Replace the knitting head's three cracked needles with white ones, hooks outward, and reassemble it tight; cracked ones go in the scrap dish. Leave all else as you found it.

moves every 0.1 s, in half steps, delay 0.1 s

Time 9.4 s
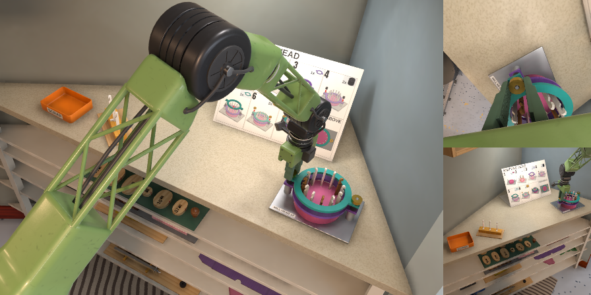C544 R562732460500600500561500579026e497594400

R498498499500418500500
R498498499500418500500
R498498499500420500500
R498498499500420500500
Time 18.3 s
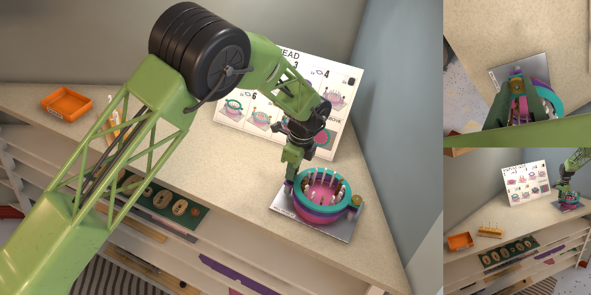C544 R562732460500600500544500590026e497594400

R500498500500420500500
R498498499500420500500
R498498499500420500500
R499498497500420500500
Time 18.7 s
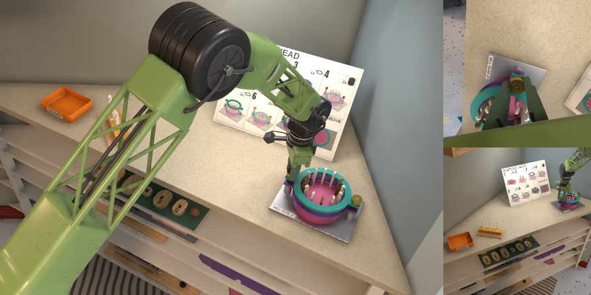C544 R562732460500600500485500599026e497594400

R499498497500420500500
R499498497500420500500
R499498497500420500500
R499498497500420500500
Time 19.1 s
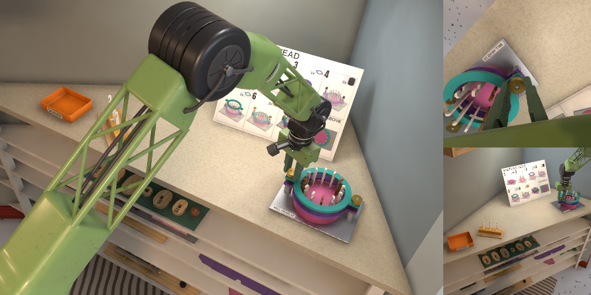C544 R562732460500600500432500573026e497594400

R499498497500420500500
R499498497500420500500
R499498497500420500500
R499498497500420500500
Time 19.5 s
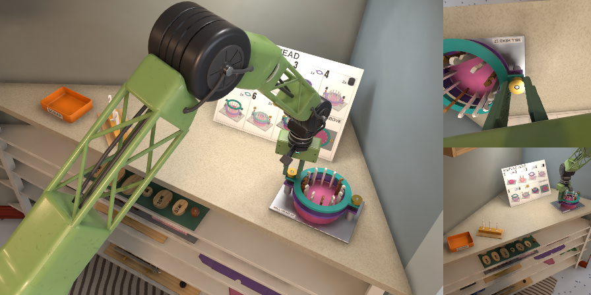C544 R562732461500600500402500521026e497594400

R499498497500420500500
R501498498500420500500
R501498498500420500500
R502498496500420500500
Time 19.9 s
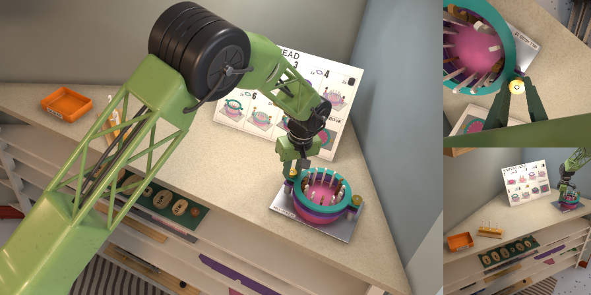C544 R561732461500600500407500462026e497594400

R502498496500420500500
R501498498500420500500
R501498498500420500500
R501498498500420500500
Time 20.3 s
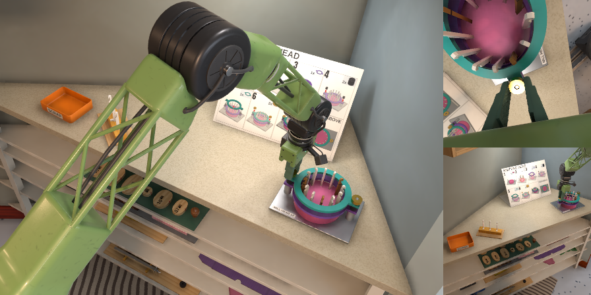C544 R561732460500600500445500416026e497594400

R502498496500420500500
R501498498500420500500
R501498498501420498500
R503498499501420498500
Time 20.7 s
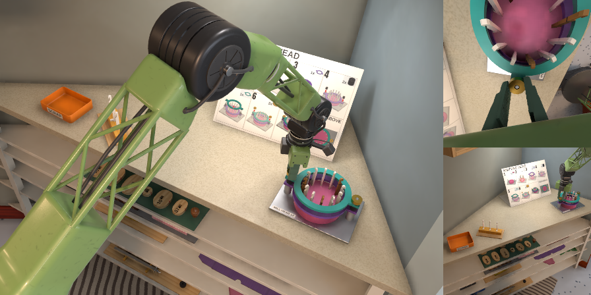C544 R561732460500600500503500400026e497594400

R503498499500422500500
R503498499500442500500
R503498499500474500500
R503498499500494500500
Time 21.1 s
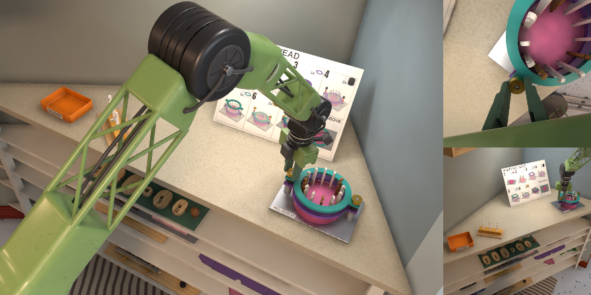C544 R561732460500600500549500413026e497594400

hold
R503498499500500500510
R503498499500500500508
hold
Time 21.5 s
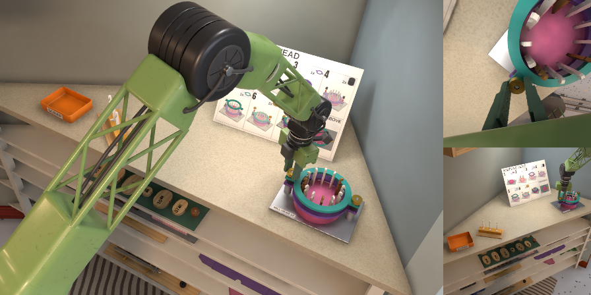C544 R562732460500600500550500414028e497594400

hold
hold
R498502499500522500500
R498502499500556500500
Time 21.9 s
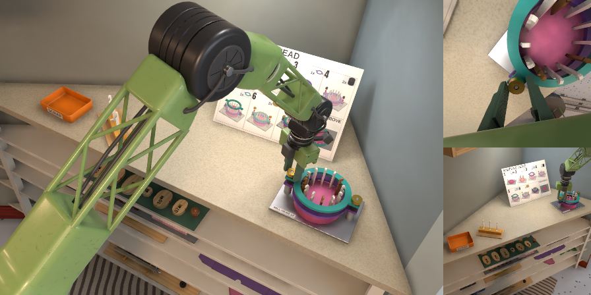C544 R562731460500600500548500412034e497594400

R500500500500576500500
R500500500500580500500
R500500500500580500500
R500500500500580500500
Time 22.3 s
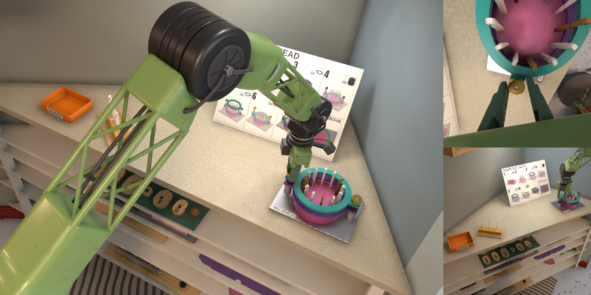C544 R562732460500600500495500400034e497594400

R500500500500582500500
R500500500500582500500
R500500500500580500500
R500500500500580500500
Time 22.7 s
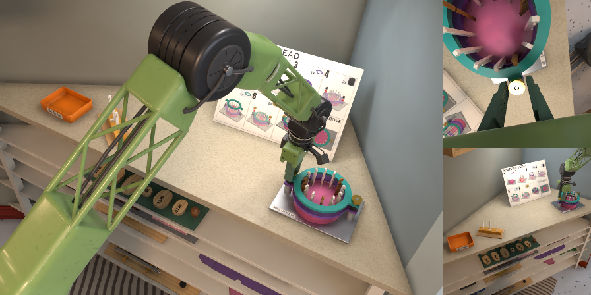C544 R562732460500600500438500421034e497594400

R500500500500582500500
R500500500500582500500
R500500500500580500500
R500500500500580500500
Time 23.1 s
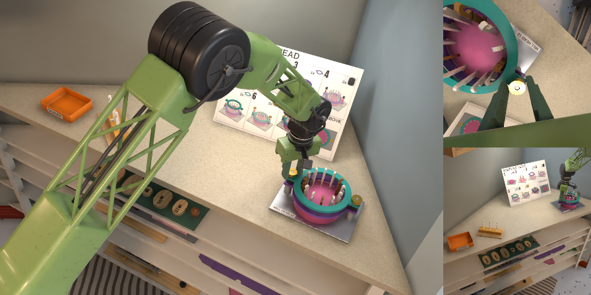C544 R562732460500600500404500471034e497594400

R500500500500580500500
R500500500500582500500
R500500500500582500500
R500500500500580500500
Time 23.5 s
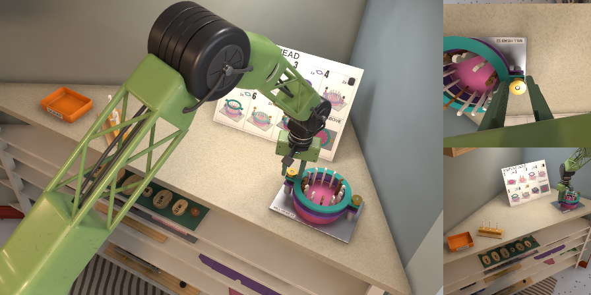C544 R562732460501600500405500531034e497594400

R500500500500580500500
R500500500502580501500
R500500500502582501500
R500500500500582500500
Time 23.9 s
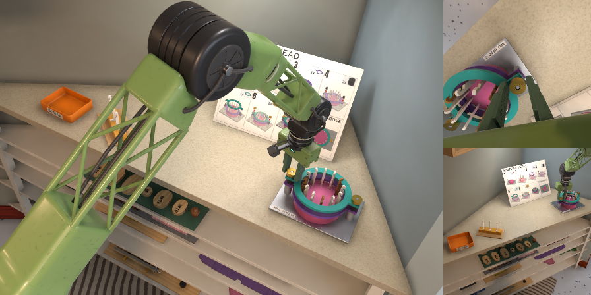C544 R562732460500600500440500580034e497594400

R499500502500580500500
R500500500500580500500
R500500500500582500500
R500500500500582500500
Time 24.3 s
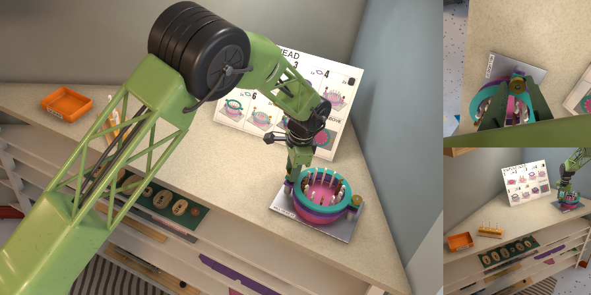C544 R562732460500600500497500600034e497594400

R500500500500580500500
R500500500500580500500
R500500500500580500500
R500500500500580500500
